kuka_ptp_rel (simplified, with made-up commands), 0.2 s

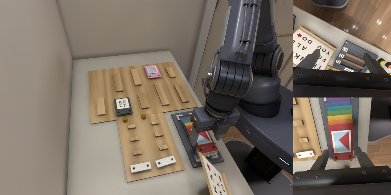R joints -13 26 10 110 -28 56 -30, 405 -109 60, 0 0 -100, -94 35 0, 68. L joints -15 19 0 86 -20 81 19, 460 183 196, 0 0 -100, 0 100 0, 110. Torso joints 415. Base. Camera 747 60 551, -42 -58 -70, -83 56 3

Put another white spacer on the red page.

R: PTP_REL {A1 1.50, A2 1.78, A3 0.27, A4 -6.76, A5 0.84, A6 4.34, A7 -4.64}
R: GRIP(63.2)
L: PTP_REL {A1 0.02, A2 0.09, A3 -0.01, A4 -0.09, A5 0.01, A6 0.02, A7 -0.03}
